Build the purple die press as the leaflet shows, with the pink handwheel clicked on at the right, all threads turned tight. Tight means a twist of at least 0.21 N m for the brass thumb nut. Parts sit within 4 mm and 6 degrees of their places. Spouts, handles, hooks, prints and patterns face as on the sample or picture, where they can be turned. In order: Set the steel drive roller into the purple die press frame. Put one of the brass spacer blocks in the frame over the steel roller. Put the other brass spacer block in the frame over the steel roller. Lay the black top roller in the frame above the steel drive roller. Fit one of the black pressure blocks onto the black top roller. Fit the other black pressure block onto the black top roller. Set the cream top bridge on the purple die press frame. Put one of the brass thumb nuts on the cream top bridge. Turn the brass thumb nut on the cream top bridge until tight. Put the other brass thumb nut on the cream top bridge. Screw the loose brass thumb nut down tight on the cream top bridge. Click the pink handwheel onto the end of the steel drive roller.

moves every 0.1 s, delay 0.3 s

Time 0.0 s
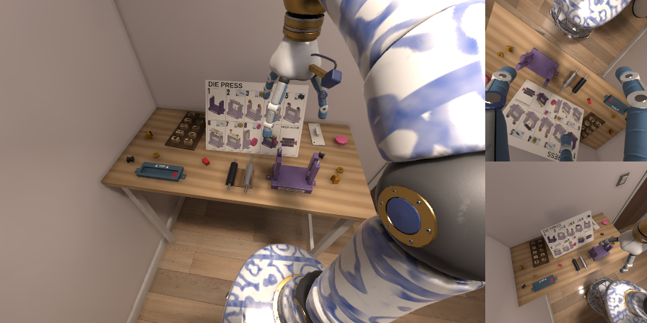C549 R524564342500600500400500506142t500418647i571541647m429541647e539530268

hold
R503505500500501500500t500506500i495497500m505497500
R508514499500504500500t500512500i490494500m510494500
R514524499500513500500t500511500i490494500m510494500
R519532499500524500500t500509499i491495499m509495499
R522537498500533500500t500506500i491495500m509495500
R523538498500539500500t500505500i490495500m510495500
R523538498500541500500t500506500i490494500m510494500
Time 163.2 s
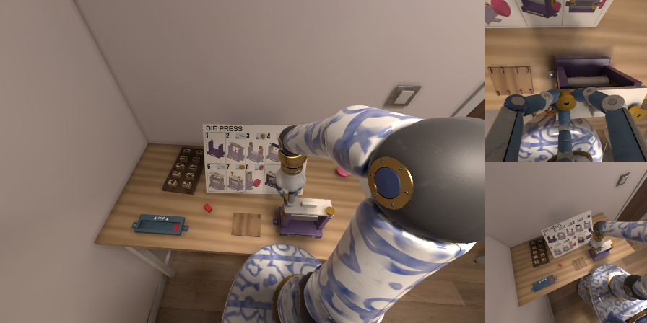C549 R539643335512599496583487446022t500481646i517509646m482508646e540531274

hold
hold
Rt500508497i489495495m510496496
Rt500503499i496498499m504498499
Rt500499500i501500500m499500500
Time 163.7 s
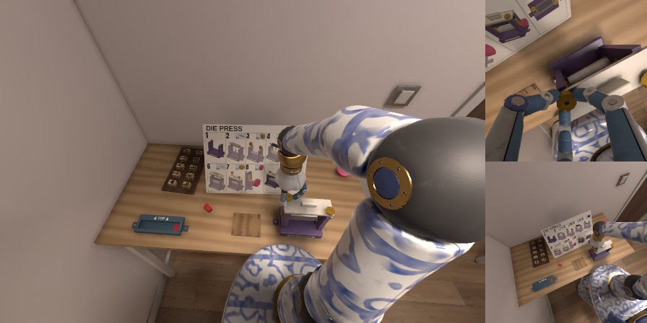C549 R539643335513599496548490413024t500481646i518510647m481508646e540531274

Rt500499500i501501500m499500500
Rt500498500i501501500m499501500
R501500500t500498500i502501500m499501500
Rt500497500i503502500m498502500
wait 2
Rm500501500
R500500500499496501500t500499500m500502500
R500500500497478501500
R500499500494458502500
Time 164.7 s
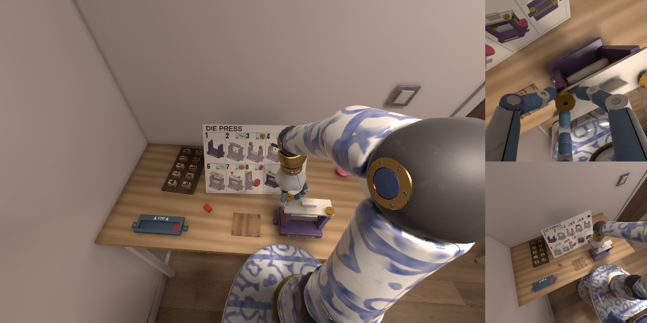C549 R540643335514599496548490413032t500476647i521512647m478510646e540531274

R500498499493447503500
R500497500493445503500
R500497500493446502500
R500498500493446502500
R500500500493446503500
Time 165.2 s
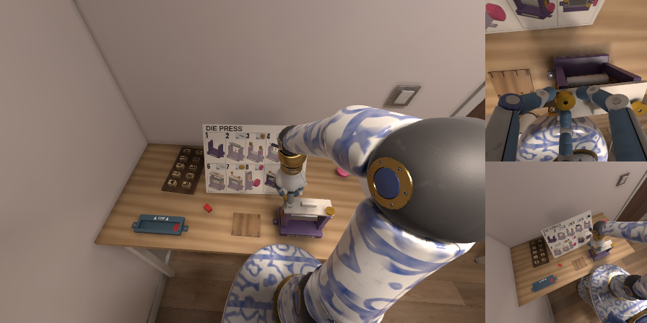C549 R539643335513599495585486450033t500475647i521512647m478512646e540531274

R501500500492445503500
R501500500492445502500
R500500500493445503500
R500500500493446503500
R500500500493445503500
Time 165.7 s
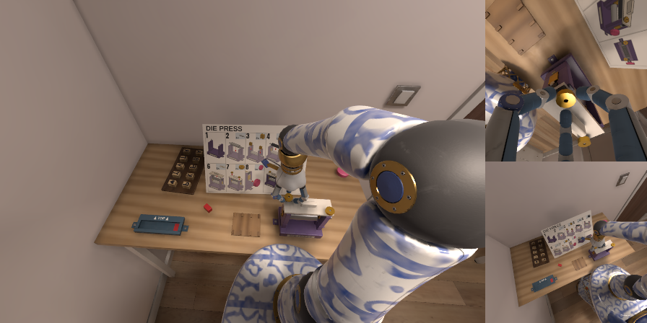C549 R539642335513599496588490547033t500475647i521512647m478512646e540531273

R500500500493445502500
R500499500493445502500
R500499500492445502500
R500500500492445503500
R500500500493445503500
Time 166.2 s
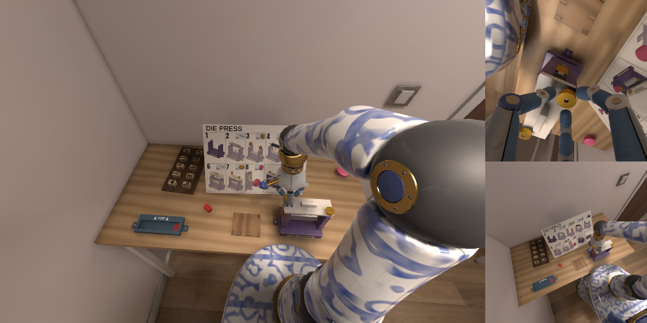C549 R539643335513599496507503600033t500475647i521512647m478512646e540531273

R500500500493445502500
R500500500493445502500
R500500500493445503500
R500500500493445503500
R500500500493446502500
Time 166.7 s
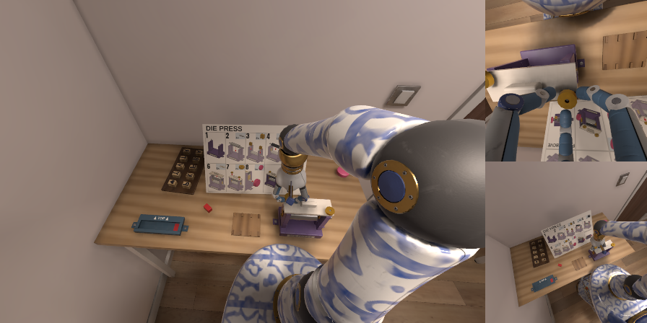C549 R539642335513599496419513557033t500475647i521512647m478512646e540531273

R500500500493445502500
R500500500493446502500t500503500i497498499m502499500
R500501500493445502500t500505500i495497499m504498500
R500503500493445502500t500505500i495497500e505501503
R500502500492445503500t500505500i496498500m504498500
